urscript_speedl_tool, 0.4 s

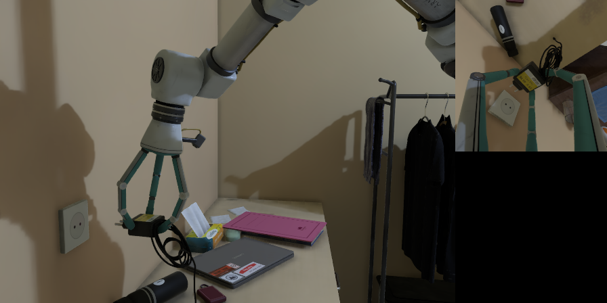R -155 234 738, -21 98 5, 12 7 -99, 55, tips 0 -36 199, 27 17 199, -28 19 199. Base. Camera 509, 0 13 99, 100 0 0

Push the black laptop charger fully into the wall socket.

speedl(in_tool([-0.091, 0.021, 0.009, 0.00, 0.00, -0.05]), a=5)
rq_move(197)
set_thumb([0.000, 0.000, 0.000])
set_index([0.000, 0.000, 0.000])
set_middle([0.000, 0.000, 0.000])
set_base([0.000, 0.000, 0.000])
